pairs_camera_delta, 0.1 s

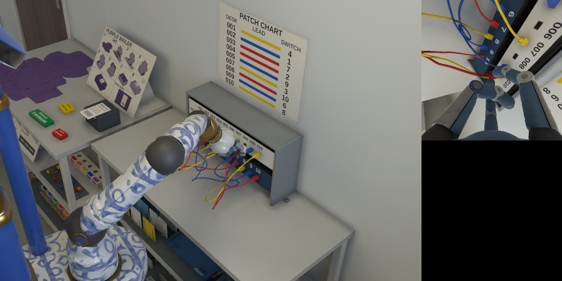R 91 43 1759, 52 40 76, 62 -78 -2, 20, tips 0 28 100, 12 3 143, -12 4 142. Base. Camera 1291, 0 -80 -59

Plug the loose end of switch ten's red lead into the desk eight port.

position x=-15 y=-16 z=+32 rotation rx=+0.0 ry=-4.0 rz=-3.0 grip=-15 thumb thumb_x=+0 thumb_y=+0 thumb_z=+0 index index_x=-14 index_y=-1 index_z=-7 middle middle_x=+14 middle_y=-3 middle_z=-7 | base forward=+0 left=+0 turn_left=+0.0
